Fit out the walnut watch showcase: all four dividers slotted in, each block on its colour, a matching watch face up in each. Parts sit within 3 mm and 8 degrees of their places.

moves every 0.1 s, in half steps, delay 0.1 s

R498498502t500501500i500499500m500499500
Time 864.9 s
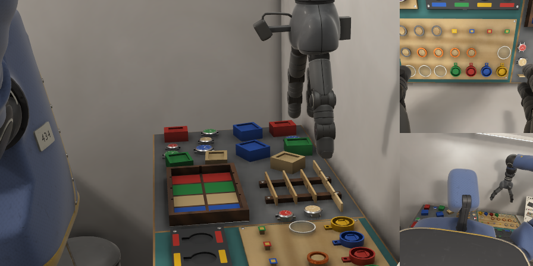C518 R539574483500600500499500600153t500408677i515590678m485590678e453480414

R497498509500490500500t500509500i500491500m500491500
R497498519500476500500t500512500i500488500m500488500
R496498533500458500500t500511499i500489499m500489499
R494498546500438500500t500508499i500490499m500490499e510486523
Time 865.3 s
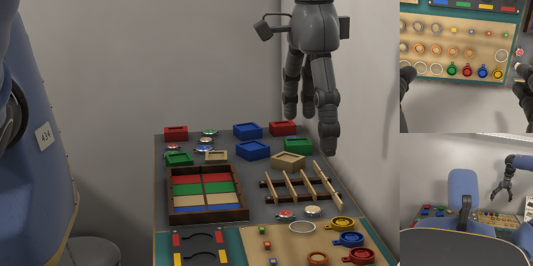C518 R538574486500600500481500598135t500420677i515578678m485578678e454479416

R493498554500426500500t500506500i500489500m500489500e509480529
R493498556500422500500t500506500i500488500m500488500e511482529
R493500556500420500500t500506500i500488500m500488500e513484528
R493502556502420500500t500507500i500488500m500488500e518492523
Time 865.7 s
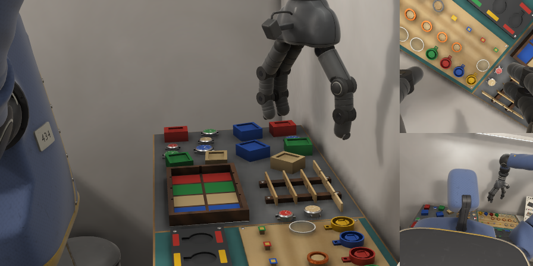C518 R538574497500600499435500576116t500427677i515566678m485566678e456475422

R494500558502422500500t500508500i500488500m500488500e532510511
R493500556502422500500t500509500i500488500m500488500e533510513
R495500556502422500500t500509500i500488500m500488500e522496523
R494498558500422500500t500509500i500488500m500488500e516486532
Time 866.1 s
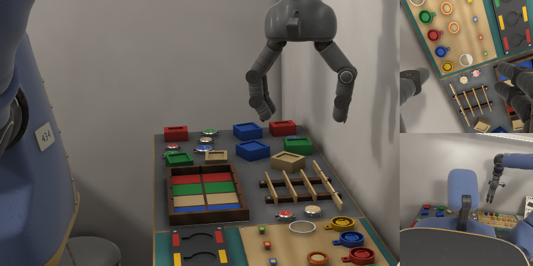C518 R537575509500600500403500526092t500437677i515551678m485551678e462474427

R492500558500420500500t500510500i500488500m500488500e523496526
R493500556502420500500t500510500i500488500m500488500e535512514
R495500554502422500500t500511500i500488500m500488500
R493500556502422500500t500512500i500488500m500488500
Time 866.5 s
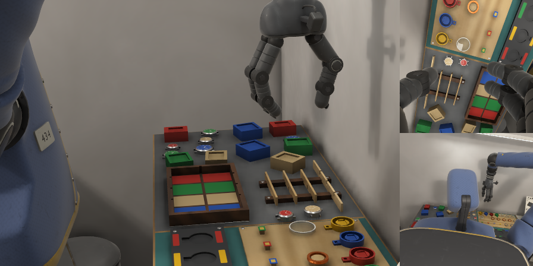C518 R536576521500600499406500466065t500449677i515537678m485537678e467472434

R492500558500422500500t500512500i500488500m500488500
R494500558500420500500t500512500i500488500m500488500e511484539
R494500558502420500500t500512500i500489500m500489500e527502528
R493500556502422500500t500512500i500495500m500495500e534512520
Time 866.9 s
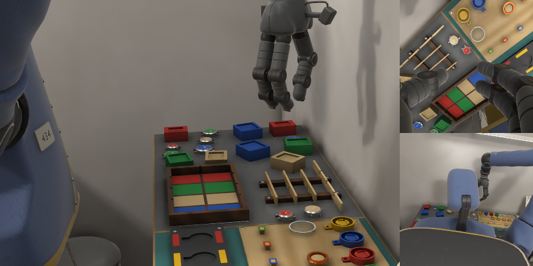C518 R535576533500600499443499418036t500464677i515522678m485522678e471469444

R495502554502422500500t500513500i500496500m500496500e525502528
R493502556502420500500t500512500e515490538
R492506558500420500500t500505498i500493498m500493498e513488542
R493512556500422500500t500503500i500499500m500499500e513490542
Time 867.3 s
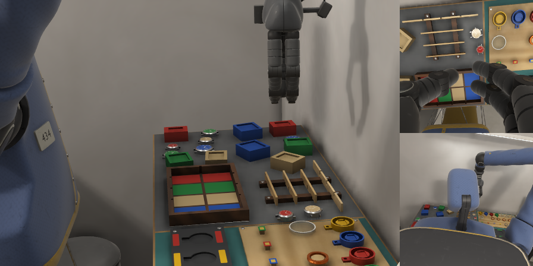C518 R534577545500600500499500400016t500479677i515517678m485517678e476468451

R493520556502422500500t500506498i500496499m500496499e515494542
R493530556502422500500t500511497i500493498m500493498e521498541
R494548550502428500500t500501500i500501500m500501500e531508539
R495566541502440500500t500497502i500504501m500504501e538518534
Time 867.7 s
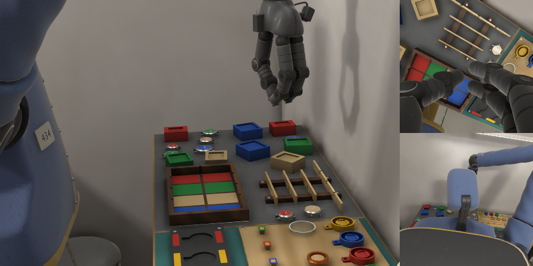C518 R533583557500600499556499417002t500487674i515511677m485511677e479465462

R497566527502460500500
R496552515502480500500
R497528505
R496510503
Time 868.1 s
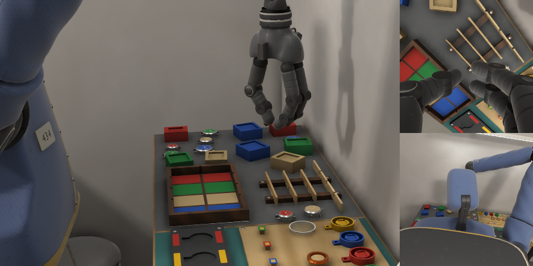C518 R533597562500600500575500434011t500482677i515516678m485516678e487470468

hold
hold
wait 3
R496496503
R496494503
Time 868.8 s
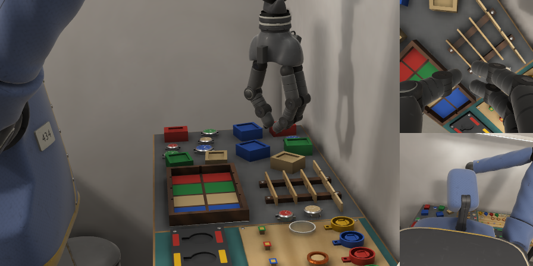C518 R533597562500600500575500434011t500482677i515516678m485516678e487470468

hold
hold
hold
B498498504
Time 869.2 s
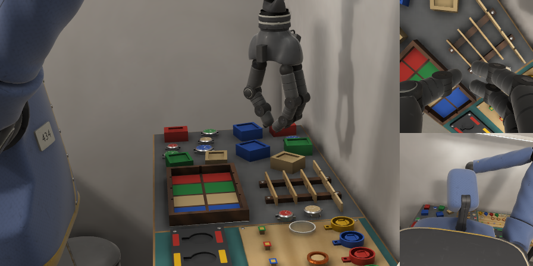C518 R533597562500600500575500434011t500482677i515516678m485516678e487470468

B494491513
B488482525
B483473537
B478465548
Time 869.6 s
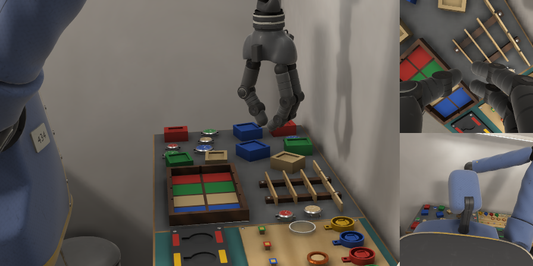C518 R529597565500600500578500438011t500482677i515516678m485516678e488470468

B474458558
B471453566
B469449571
B467446574
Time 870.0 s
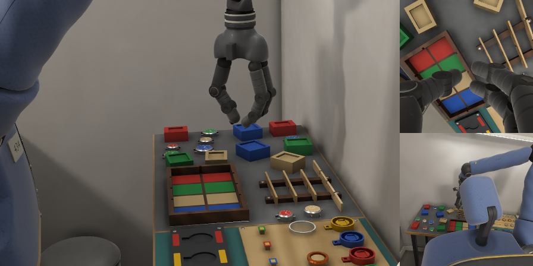C518 R515596572500600500588500453011t500482677i515516678m485516678e492470469

B467445575
B468446574
B469449571
R498500502 B471453565
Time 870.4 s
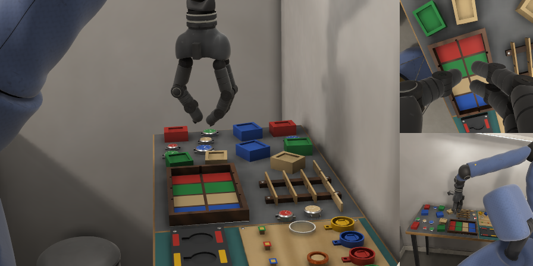C518 R497597577500600500597500475011t500482677i515516678m485516678e497470471

B474459557
B479466548
B483474537
B488482525
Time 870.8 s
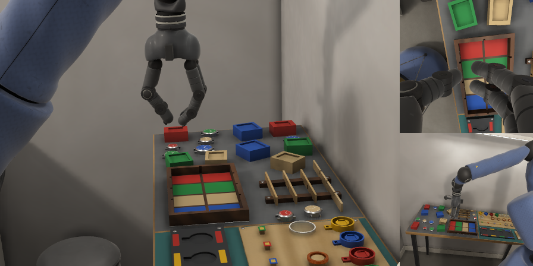C518 R483597578500600500600500491011t500482677i515516678m485516678e501470475

B494491512
hold
hold
hold
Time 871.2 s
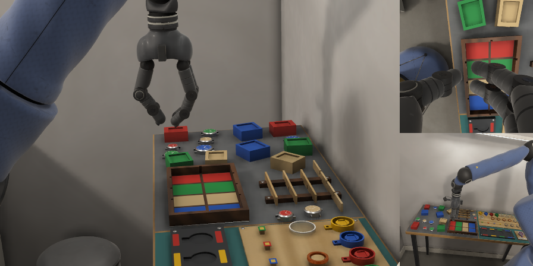C518 R480597578500600500600500494011t500482677i515516678m485516678e502470475

hold
R518498499499498496500
R541500505501498494500
R570500508500498490500
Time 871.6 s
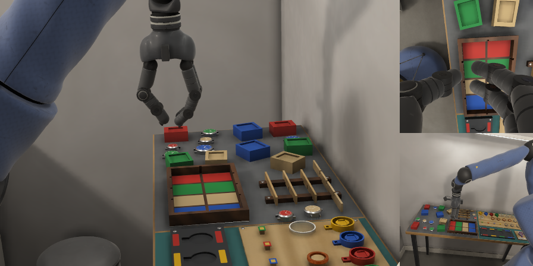C518 R483597578502600500600498495011t500482677i515516678m485516678e502469475

R597502508502496486500
R607502510501494484500e495498507
R612502511501494482500e500502512
R614500511501494480500e526524510
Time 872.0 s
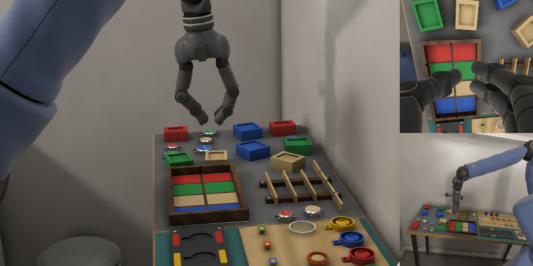C518 R505598580511599501599489498011t500482677i515516678m485516678e502470475

R613502509501494480500e530530509
R615506508501494480500e517520513
R611510509501494480500e517520517
R603526510501494482500e544544517
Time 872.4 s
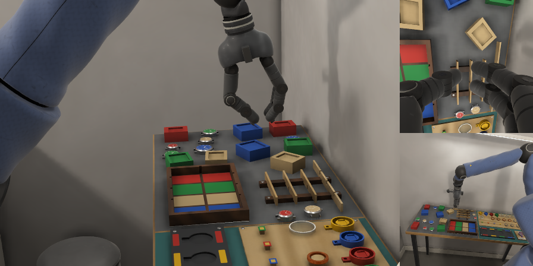C518 R531599581524597502597476503011t500482677i515516678m485516678e506474477

R595546510499496484500e550556520
R572566506500496486500e545556523
R541572505e555566515
R516558501e550560510
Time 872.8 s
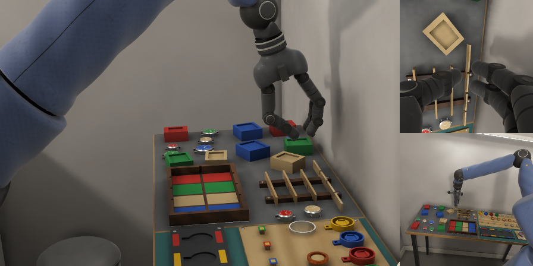C518 R549611583533595502594467506011t500482677i515516678m485516678e514483481

R504540499501500496500e528538509
R496518501
hold
hold
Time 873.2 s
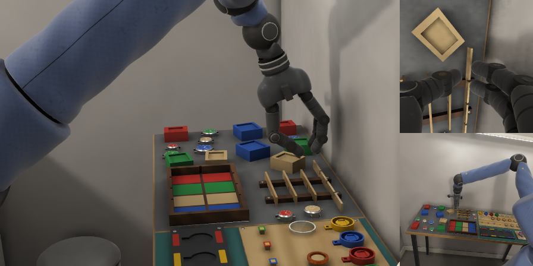C518 R551618583534594502594465506011t500482677i515516678m485516678e521491482

hold
R511510502
R521524502
R523534502
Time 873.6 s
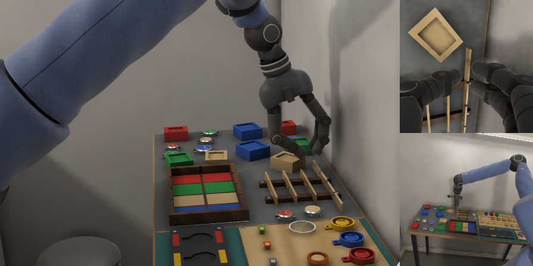C518 R553620583535594502594465506011t500482677i515516678m485516678e521492483

R520538501
R510532500500500500500
R502522502
R498508500
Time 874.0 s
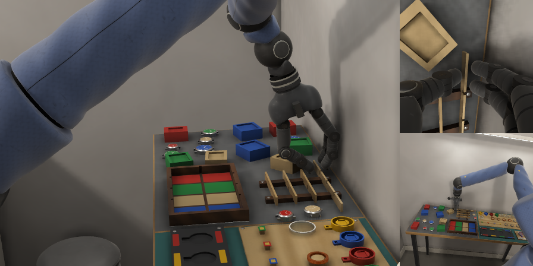C518 R557628584534594502594466506011t500482677i515516678m485516678e525497485

hold
R498496500
Rt500504500i500496500m500496500
Rt500505500
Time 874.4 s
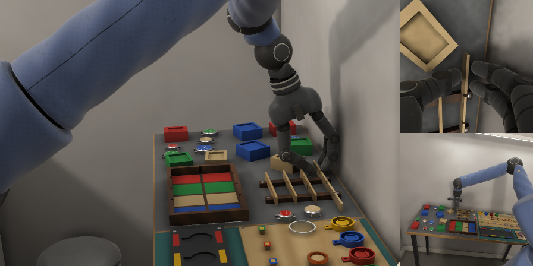C518 R557629584534594502594466506011t500482677i515516678m485516678e525498485

Rt500505500i500495500m500495500
Rt500505500i500495500m500495500
Rt500501500i500495500m500495500
Rt500504498i500498499m500498499
